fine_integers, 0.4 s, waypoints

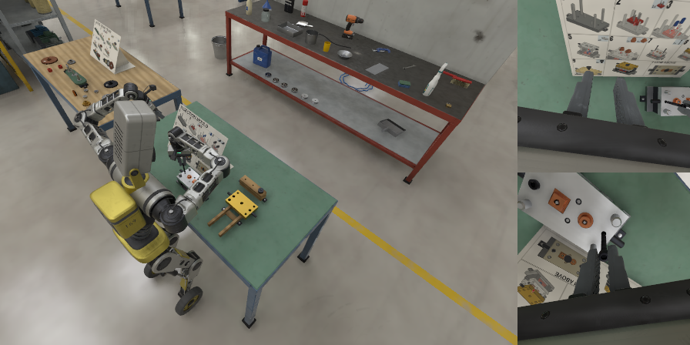R 325 123 1015, 0 0 -100, -76 65 0, 12. L 389 358 1170, 49 -10 -87, -21 -98 0, 28. Base. Camera -159 -758 2108, 51 39 -77, 67 -74 7
32481,12282,101527,-13059,28568,-8,1195,38873,35808,117010,29693,-3110,7982,2755,0,0,0

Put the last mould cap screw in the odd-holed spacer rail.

32477,12269,98976,-13048,28578,-12,0,38870,35809,117009,29694,-3107,7979,2755,1,-1,-1
